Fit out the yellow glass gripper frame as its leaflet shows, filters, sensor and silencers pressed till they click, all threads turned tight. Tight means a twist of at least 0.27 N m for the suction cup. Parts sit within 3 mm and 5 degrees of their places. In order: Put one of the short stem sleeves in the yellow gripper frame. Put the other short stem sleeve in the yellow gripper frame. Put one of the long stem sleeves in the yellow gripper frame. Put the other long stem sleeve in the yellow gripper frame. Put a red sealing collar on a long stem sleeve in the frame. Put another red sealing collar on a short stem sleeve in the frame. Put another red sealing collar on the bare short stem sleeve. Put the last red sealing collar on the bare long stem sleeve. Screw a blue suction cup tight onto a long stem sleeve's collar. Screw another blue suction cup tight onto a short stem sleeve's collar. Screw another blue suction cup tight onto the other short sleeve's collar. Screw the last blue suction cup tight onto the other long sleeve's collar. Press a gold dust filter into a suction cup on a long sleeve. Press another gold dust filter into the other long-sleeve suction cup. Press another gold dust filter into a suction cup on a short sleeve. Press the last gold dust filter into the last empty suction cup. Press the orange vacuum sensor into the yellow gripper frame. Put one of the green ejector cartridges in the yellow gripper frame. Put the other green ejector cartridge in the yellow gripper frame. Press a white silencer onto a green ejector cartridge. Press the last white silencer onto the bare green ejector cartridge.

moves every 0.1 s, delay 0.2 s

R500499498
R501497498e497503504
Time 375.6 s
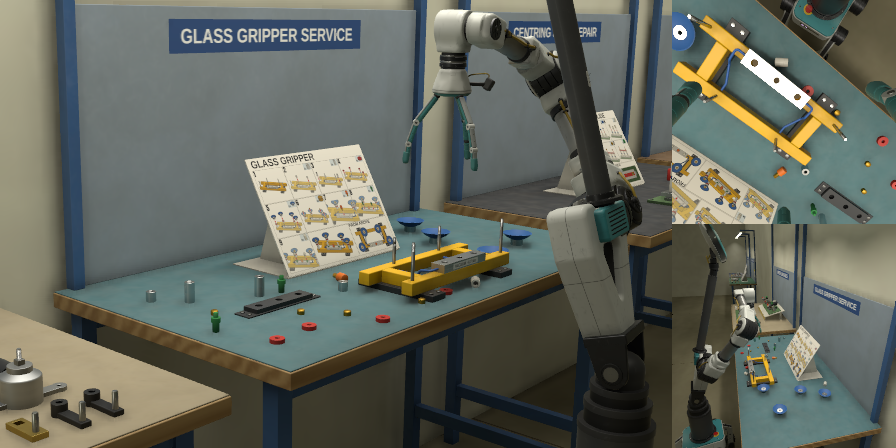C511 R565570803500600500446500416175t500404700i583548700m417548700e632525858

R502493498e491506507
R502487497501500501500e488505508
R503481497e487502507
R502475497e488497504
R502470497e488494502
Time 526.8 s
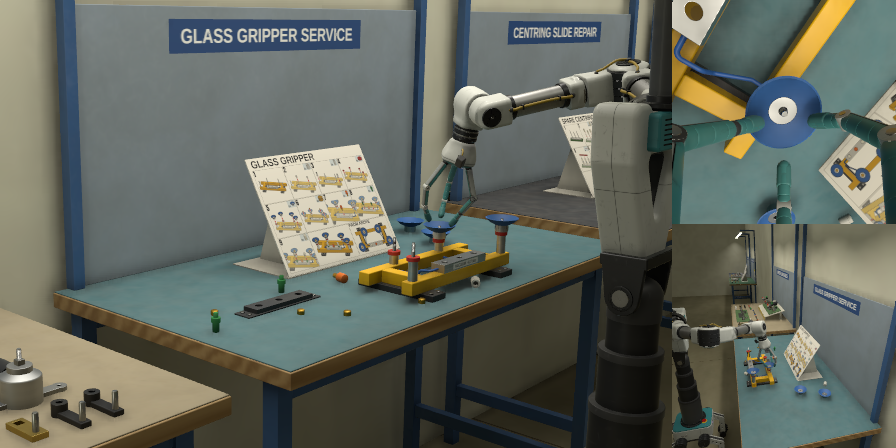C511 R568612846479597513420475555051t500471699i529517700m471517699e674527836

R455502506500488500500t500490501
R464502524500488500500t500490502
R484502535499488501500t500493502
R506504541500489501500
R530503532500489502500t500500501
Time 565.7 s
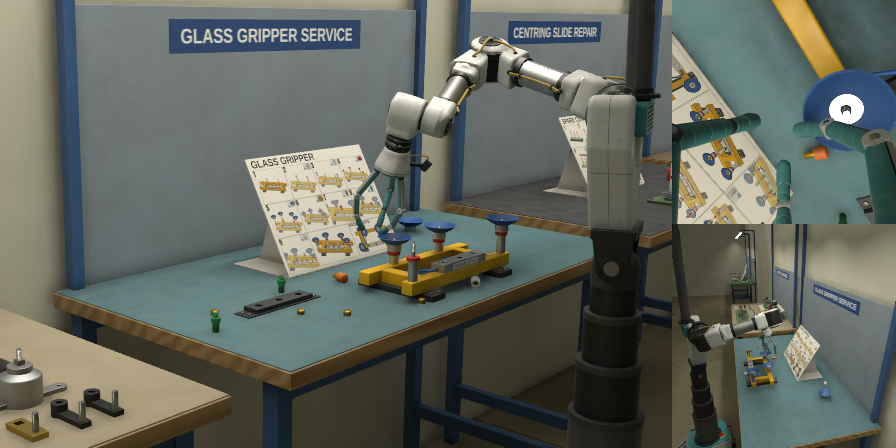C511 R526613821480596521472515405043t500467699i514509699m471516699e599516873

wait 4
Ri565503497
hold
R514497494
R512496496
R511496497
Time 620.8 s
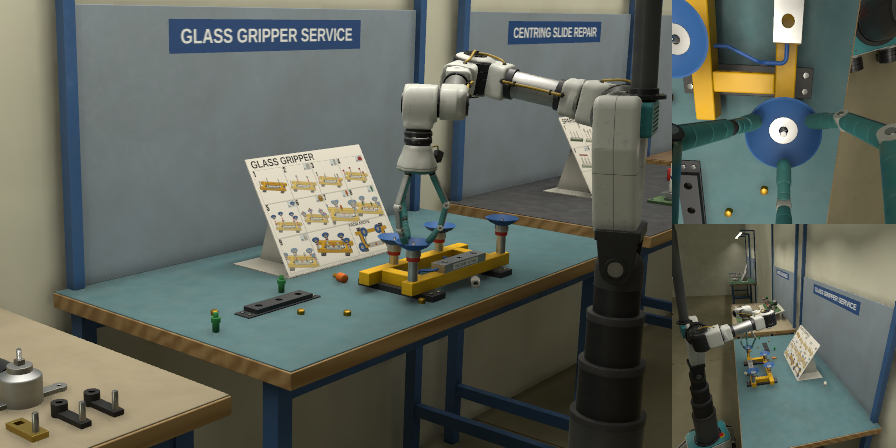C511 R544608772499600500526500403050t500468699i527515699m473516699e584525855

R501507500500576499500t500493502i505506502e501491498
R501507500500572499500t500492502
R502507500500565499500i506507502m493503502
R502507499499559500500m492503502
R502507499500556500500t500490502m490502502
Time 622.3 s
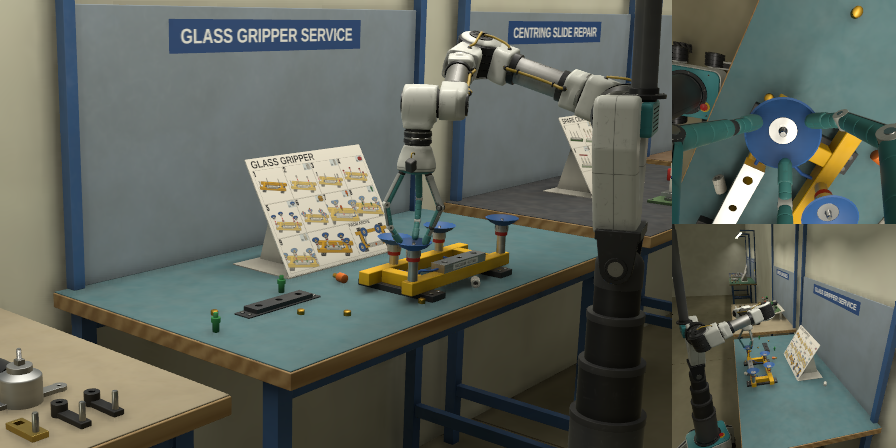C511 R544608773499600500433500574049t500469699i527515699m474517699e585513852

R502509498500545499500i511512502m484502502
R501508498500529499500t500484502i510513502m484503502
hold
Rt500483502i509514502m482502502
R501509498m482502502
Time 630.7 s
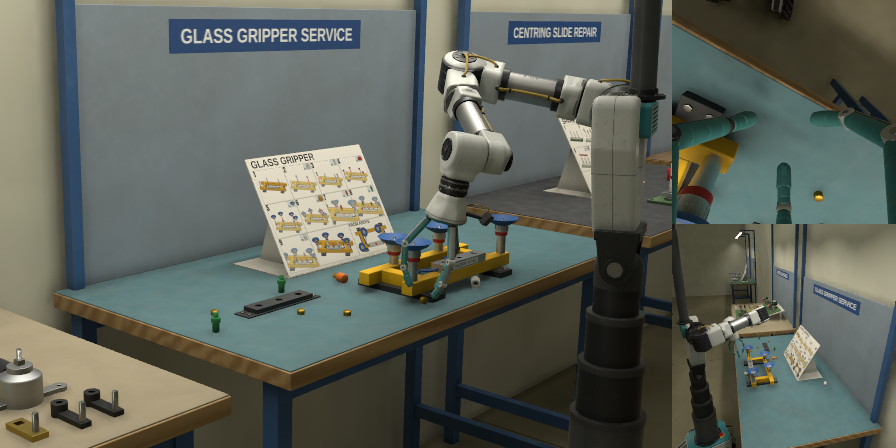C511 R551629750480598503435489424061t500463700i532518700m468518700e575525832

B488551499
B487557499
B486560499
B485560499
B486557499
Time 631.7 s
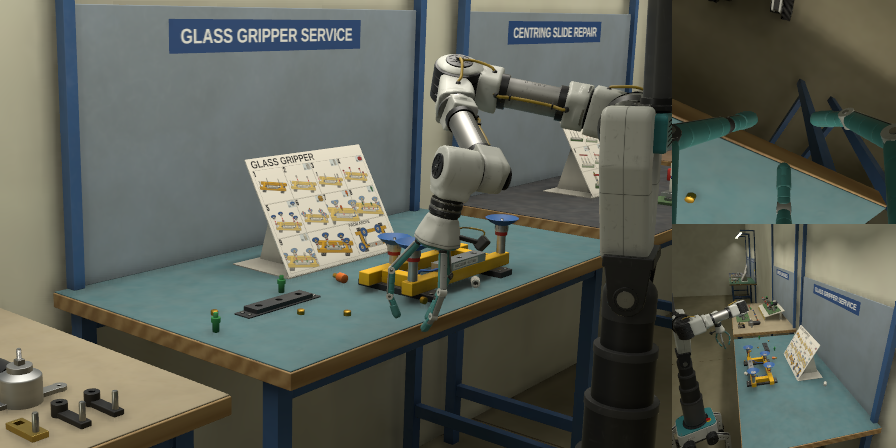C511 R540629695480598504435490425061t500463700i532518700m468518700e565525778

hold
hold
hold
hold
hold
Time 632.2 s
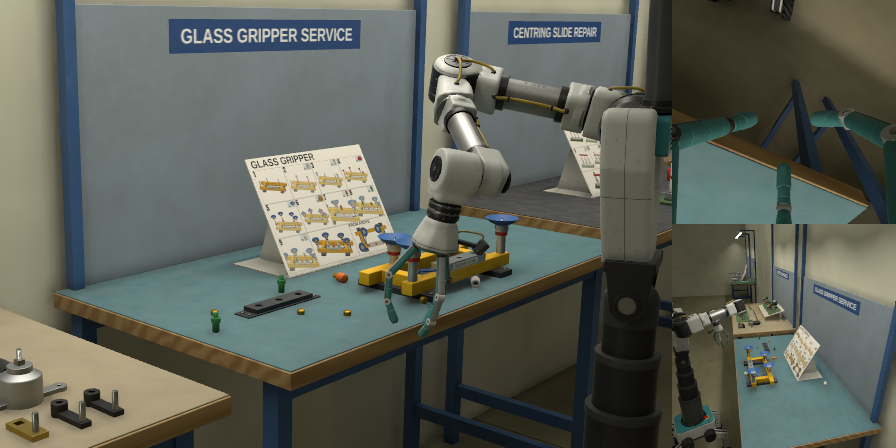C511 R539629689480598504435489425061t500463700i532518700m468518700e564524773

hold
hold
hold
hold
R495500508
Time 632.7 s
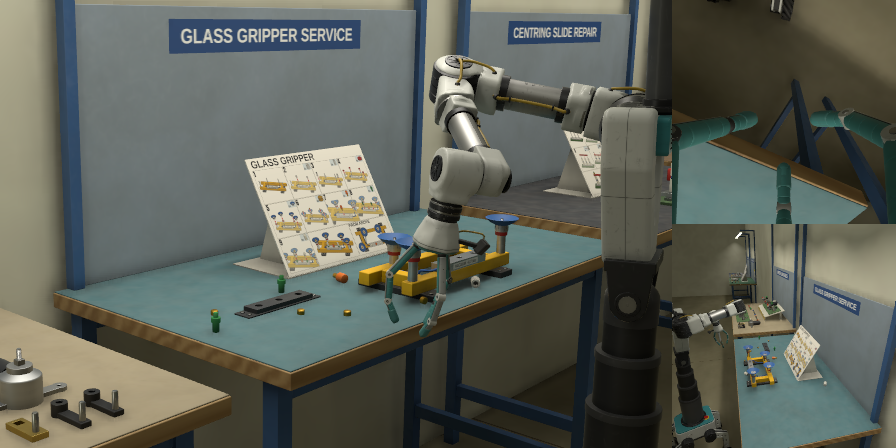C511 R539629689480598504435489425061t500463700i532518700m468518700e564525771

R489501518500500499500t500504500i497498500m503499500
R482502531500500497500t500510500i492495500m508496500
R476503541499500496500t500513500i489494500m511494500
R471503548499500495500t500513500i489494500m511494500
R469504553499500494500t500507500i495497500m505497500
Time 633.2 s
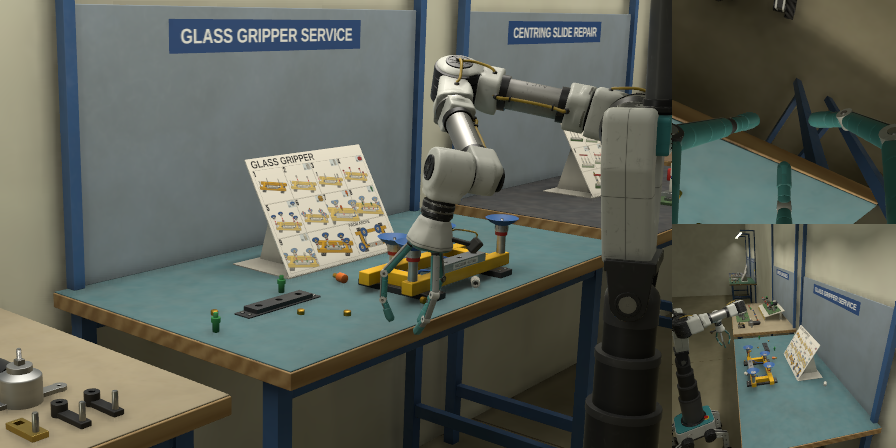C511 R536629694481598504435490425053t500467700i529517700m471517700e565525776

R467503554499500493500i496498500m504497500e515502534
R467504555499500493500
R467503555499500493500i498499500
R467504554499500493500
R469503552500500494500
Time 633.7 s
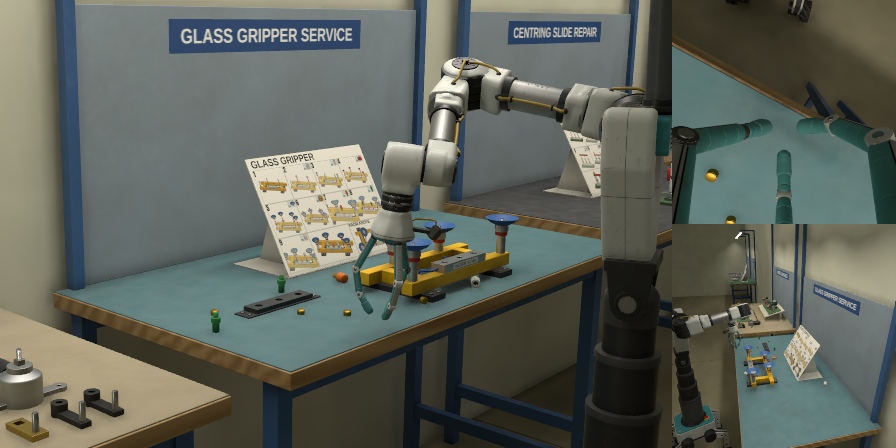C511 R523631717490600501434495425028t500479700i518511700m482510700e572526792

R472503547500500495500
R478502538e504506508
R483502528500500498500e502503504
R490500516e501502502
hold
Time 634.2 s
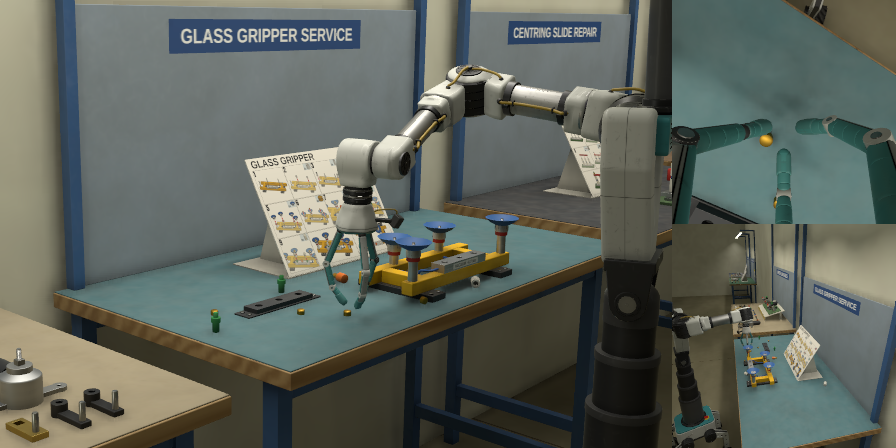C511 R511633739499600500434499425027t500479700i517510700m483510700e575531799

hold
hold
hold
hold
hold
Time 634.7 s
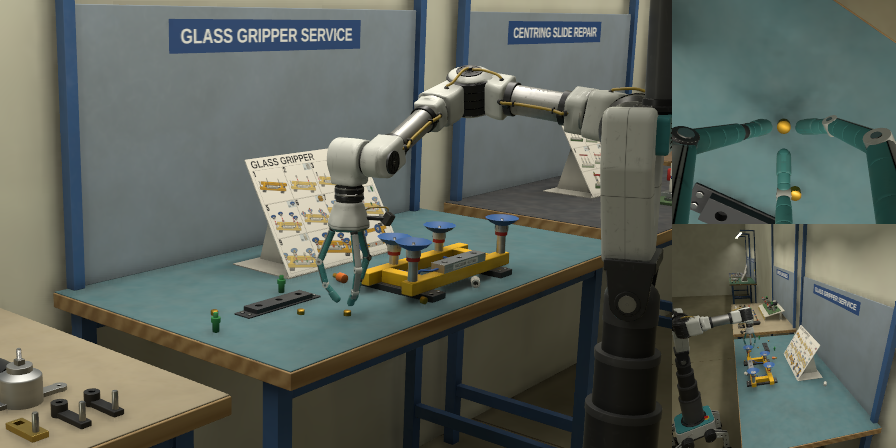C511 R509633744500600500434500425027t500479700i517510700m483510700e576531800

hold
hold
R500499498
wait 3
R501506499
R502514500
R502518500500499500500
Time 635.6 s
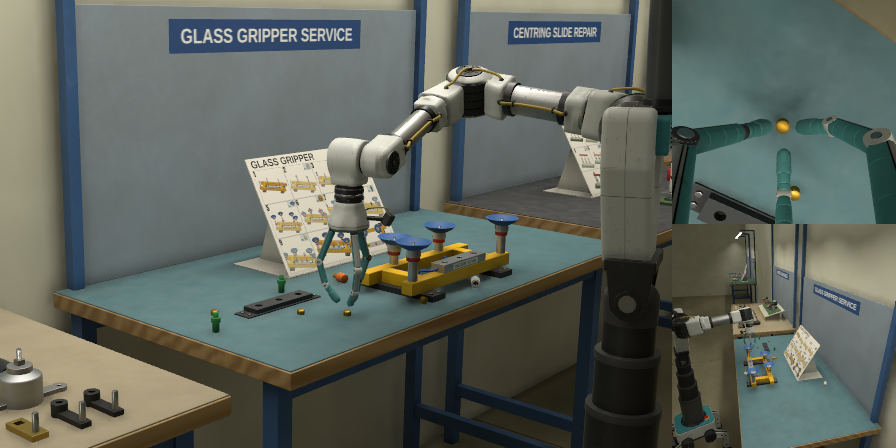C511 R508633744500600500434500425027t500479700i517510700m483510700e575531799

R502517500
R501511499
hold
hold
Rt500504500i497498500m503499500
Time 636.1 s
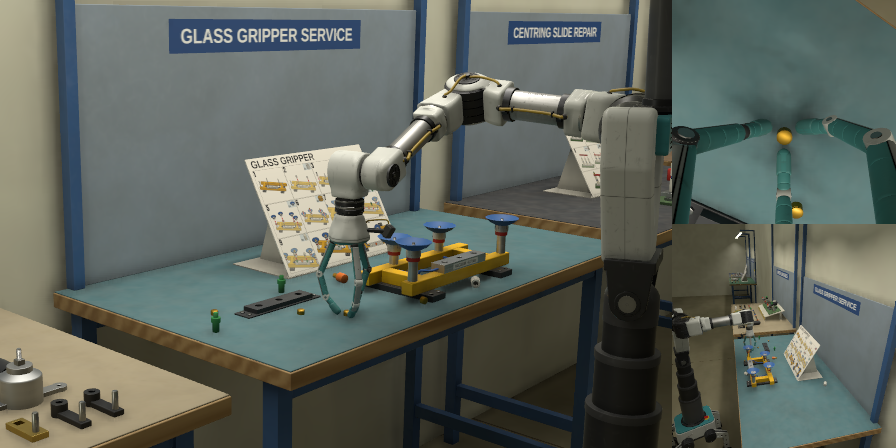C511 R509640744500600500435500424027t500479700i517510700m483510700e575535799

Rt500506500i495497500m505497500
Rt500506500
Rt500506500i495497500m505497500
Rt500506500i495497500m505497500
Rt500506500i495497500m505497500
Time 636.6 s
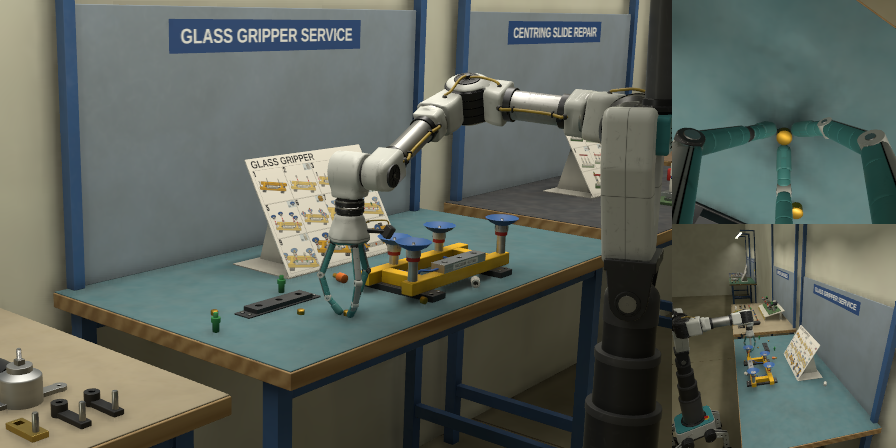C511 R509640744500600500435500424017t500485700i513508700m487507700e575535799

Rt500503498i496498498m504498498
Rt500507497i491495496m509495496
Ri490494495m510495495
hold
Ri491495497m509495497
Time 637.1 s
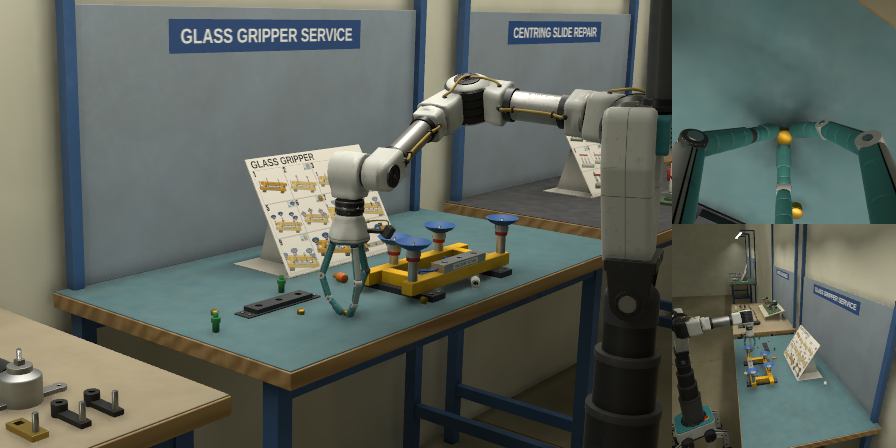C511 R509640744500600500435500424011t500488699i511506699m489506699e575535799

hold
hold
R500492499
R501483499
R502469501
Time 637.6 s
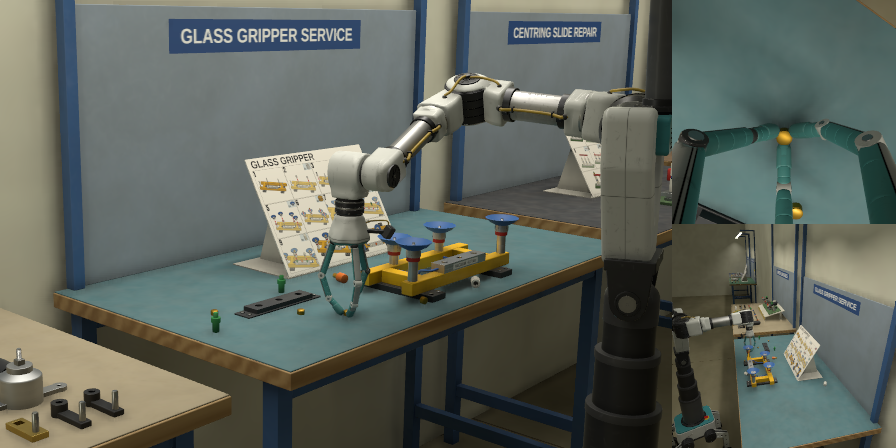C511 R509640744500600500435500424011t500488699i510506699m489506699e575535799

R506459504e508475507
R514451510e516468515
R523449517
R533452525
R538456530
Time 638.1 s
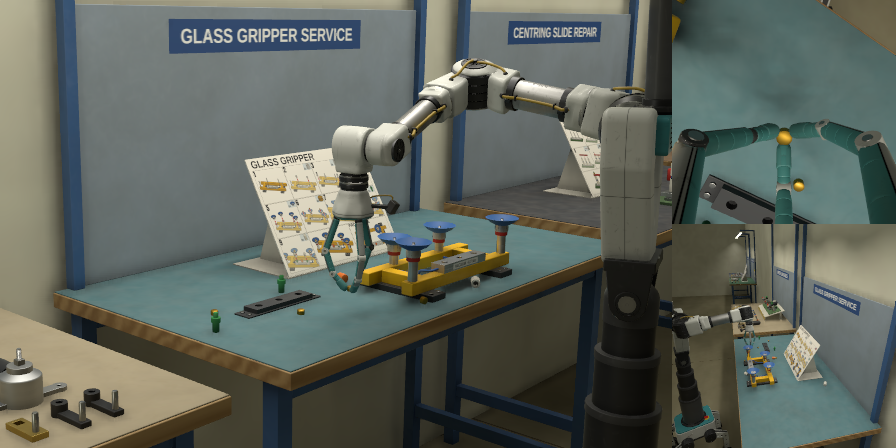C511 R511625746500600500435499424011t500488699i510507699m489506699e578527802

R541460532
R542462533e543479533
R543463533e546481532
R542465533e547482529
R541477532
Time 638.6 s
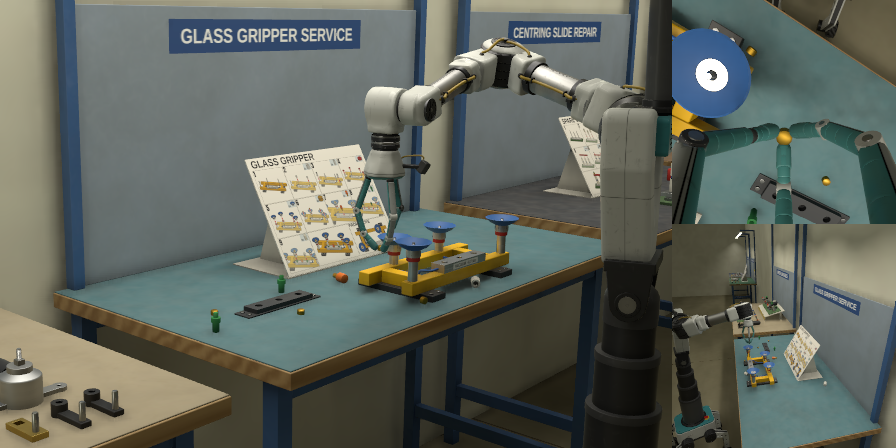C511 R528607760499600500435499424011t500488699i510507699m489506699e595516817

R537491529
R526507519m510496497
R514516509
R505515502501500499500
hold
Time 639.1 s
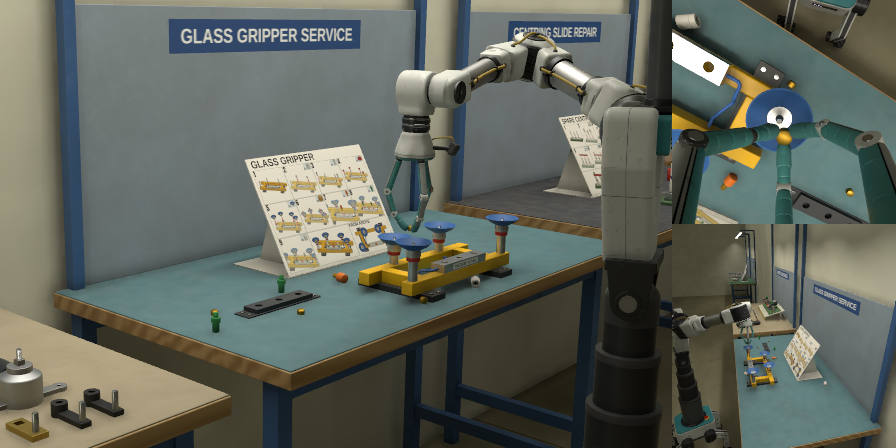C511 R544602772499600499435499424011t500488699i510507699m489506700e614512828

hold
R500499498
hold
hold
hold
R501503499
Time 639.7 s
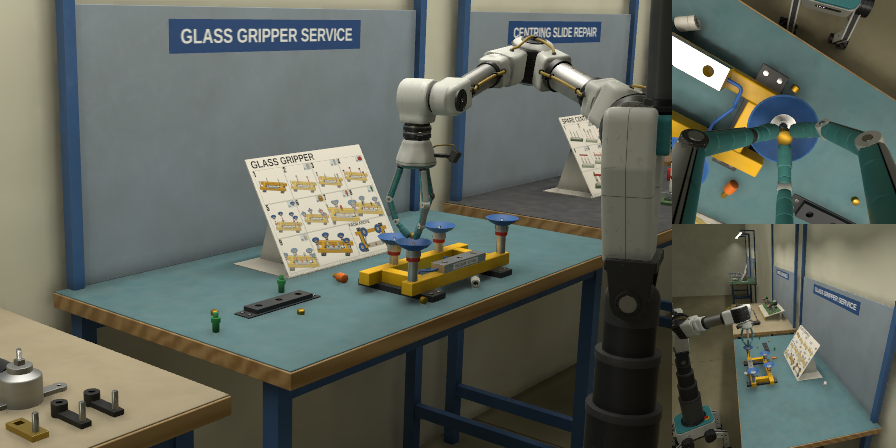C511 R544605772500600500435500424011t500488699i511507700m490507700e613514829

R502506500
R502508500
R501508500
R501507499
R501507498
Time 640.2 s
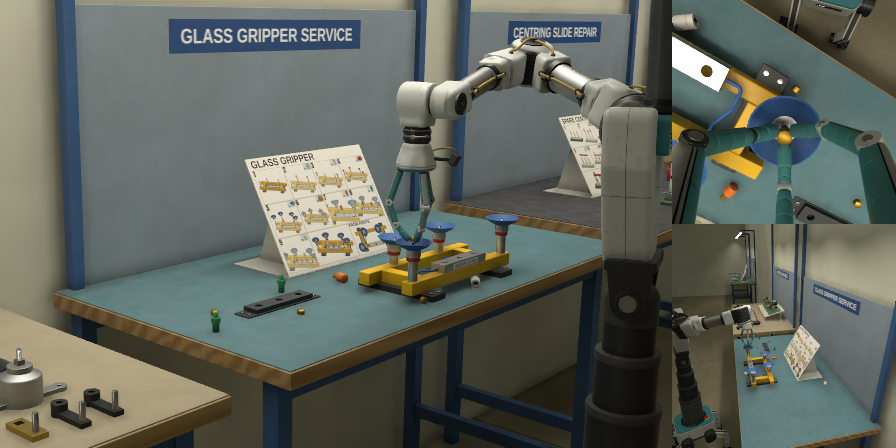C511 R544607773500600500435500424011t500488699i511507700m490507700e614515829

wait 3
Rt500505498i493496497m507496497
Rt500502499i498499499m502499499
Rt500499500i501500500m499500500
Rt500499500i501501500m499501500
Rt500498500i502501500m499501500
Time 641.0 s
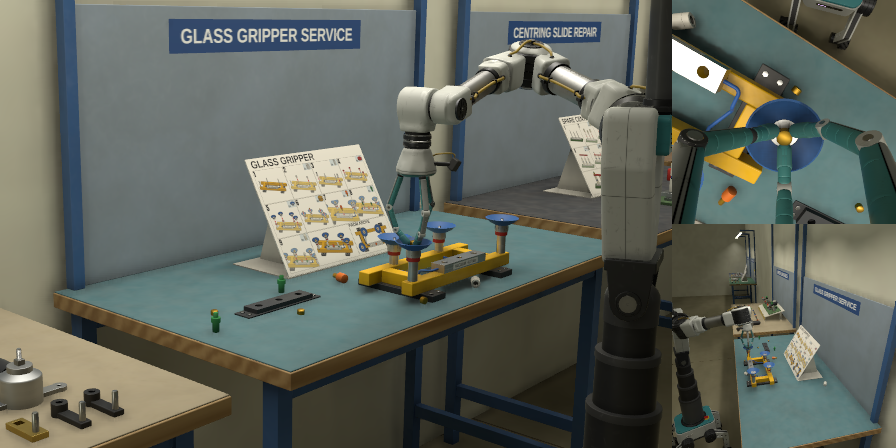C511 R544610773500600500435500424012t500488699i511507699m489507700e613517830

Rt500497500i502501500m498501500
R500499499t500496500i504502500m497502500
Ri503501500
Rt500498500m498501500
hold
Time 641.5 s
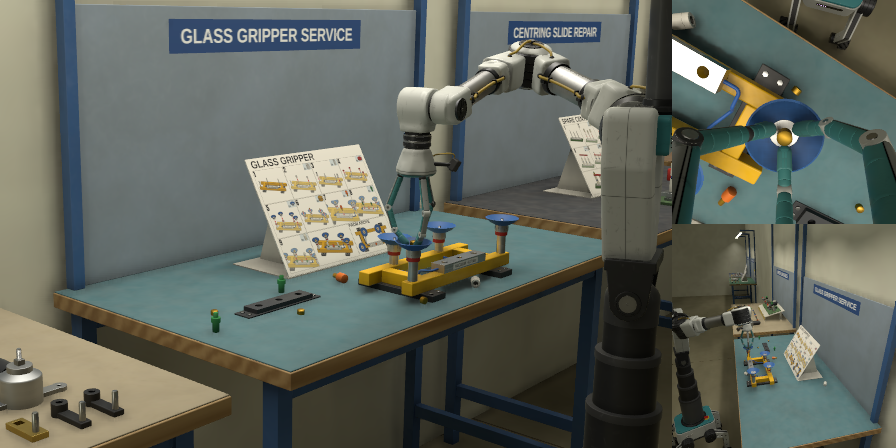C511 R544610773500600500435500424020t500484699i515509700m486509700e613517830

R501498499
R501492498
R501486498t500502500i497499500m502498500
R501487498t500505500i495498500m504497500
Rm504497500
Rt500505500i496497500m505497500
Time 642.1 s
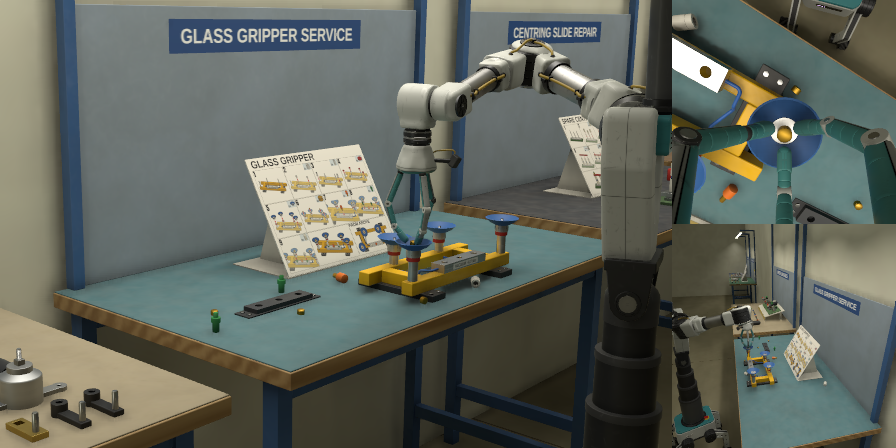C511 R544607773500600500435500424020t500484699i514508700m486508700e613516830

Rt500505500i496497500m505497500
Ri496497500m505497500
Rt500505500i495497500m505497500
Rt500505500i495498500m505497500
Rt500505500i495498500
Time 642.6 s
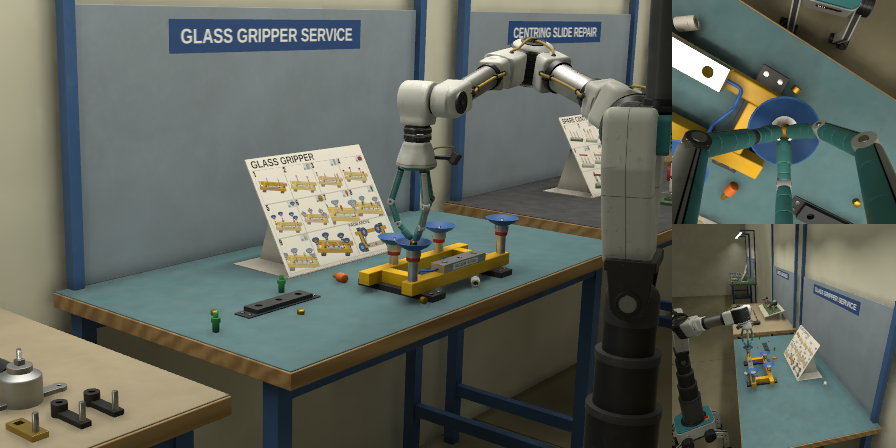C511 R544606773500600500435500424003t500492699i508504700m493504700e614516830

R500503498t500506497i491495496m509495496
R500507498t500505498i493495497m508495497e500503501
R501510499t500505498i493496497e500503501
R501512499
R502512499t500509497i489495496m511495496
